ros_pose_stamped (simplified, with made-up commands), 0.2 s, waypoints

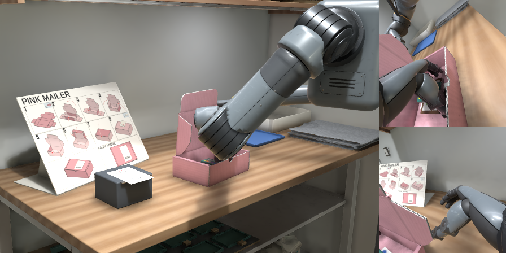R 569 -233 919, 25 67 -70, 97 -15 20, 68, tips 17 -1 124, 27 84 125, 6 84 125, -16 85 121. L 436 -75 816, 1 -4 -100, -15 99 -5, 96, tips 17 15 121, 29 -106 124, 6 -107 124, -18 -107 121. Base. Camera -160 1202 1292, 48 -85 -23, -87 -49 1
right_pose: {position: {x: 0.5693, y: -0.2327, z: 0.9193}, orientation: {x: -0.674, y: -0.630, z: -0.345, w: 0.171}}
right_gripper: {position: 0.0681}
right_thumb: {thumb_x: 0.0170, thumb_y: -0.0006, thumb_z: 0.1241}
right_index: {index_x: 0.0269, index_y: 0.0838, index_z: 0.1250}
right_middle: {middle_x: 0.0056, middle_y: 0.0842, middle_z: 0.1247}
right_ring: {ring_x: -0.0160, ring_y: 0.0849, ring_z: 0.1212}
left_pose: {position: {x: 0.4364, y: -0.0751, z: 0.8156}, orientation: {x: -0.075, y: 0.997, z: -0.022, w: 0.002}}
left_gripper: {position: 0.0960}
left_thumb: {thumb_x: 0.0165, thumb_y: 0.0150, thumb_z: 0.1211}
left_index: {index_x: 0.0290, index_y: -0.1059, index_z: 0.1235}
left_middle: {middle_x: 0.0056, middle_y: -0.1065, middle_z: 0.1244}
left_ring: {ring_x: -0.0179, ring_y: -0.1066, ring_z: 0.1215}
base: {forward: 0.0000, left: 0.0000, turn_left: 0.000}

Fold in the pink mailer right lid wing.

right_pose: {position: {x: 0.5716, y: -0.2288, z: 0.9173}, orientation: {x: -0.674, y: -0.630, z: -0.345, w: 0.172}}
right_gripper: {position: 0.0571}
right_thumb: {thumb_x: 0.0171, thumb_y: 0.0095, thumb_z: 0.1232}
right_index: {index_x: 0.0267, index_y: 0.0809, index_z: 0.1248}
right_middle: {middle_x: 0.0056, middle_y: 0.0810, middle_z: 0.1245}
right_ring: {ring_x: -0.0160, ring_y: 0.0815, ring_z: 0.1211}
left_pose: {position: {x: 0.4356, y: -0.0730, z: 0.8025}, orientation: {x: -0.072, y: 0.997, z: -0.017, w: 0.001}}
left_thumb: {thumb_x: 0.0175, thumb_y: 0.0120, thumb_z: 0.1221}
left_index: {index_x: 0.0294, index_y: -0.1057, index_z: 0.1239}
left_middle: {middle_x: 0.0056, middle_y: -0.1067, middle_z: 0.1243}
left_ring: {ring_x: -0.0181, ring_y: -0.1067, ring_z: 0.1214}
